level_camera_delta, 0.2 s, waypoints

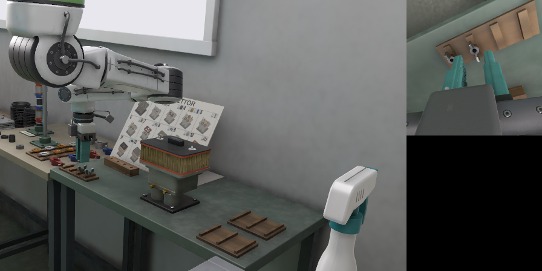R -368 439 1333, 0 100 0, -59 0 81, 27. Base. Camera 1306, 2 24 97, 100 -8 0

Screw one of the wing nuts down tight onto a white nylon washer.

R500503500501500500500 B500500500
